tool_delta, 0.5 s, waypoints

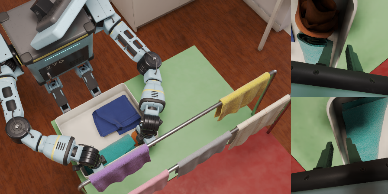R -274 1518 461, 9 99 4, -51 1 86, 30. L -83 1525 579, -23 96 -14, 51 0 -86, 30. Base. Camera 2372, -4 87 49, 100 4 0

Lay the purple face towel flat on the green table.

R499514431499490499508 L491487431501500502508 B500500500
